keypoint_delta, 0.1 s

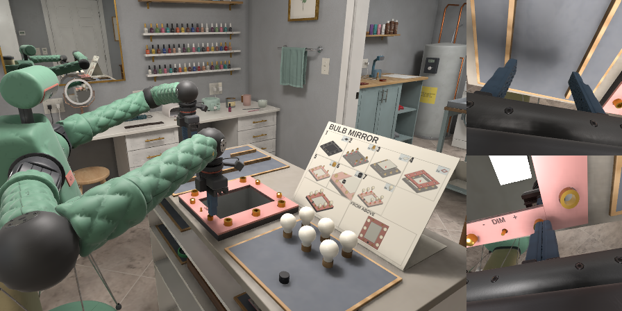R -69 492 864, 0 100 0, 52 0 -85, 0. L -185 422 1298, 0 100 0, 53 0 -85, 78. Base. Camera 552, -1 35 94, 100 2 0

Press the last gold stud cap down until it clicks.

R529487460491500513507500487 L498498500500500500500500500 B500500500
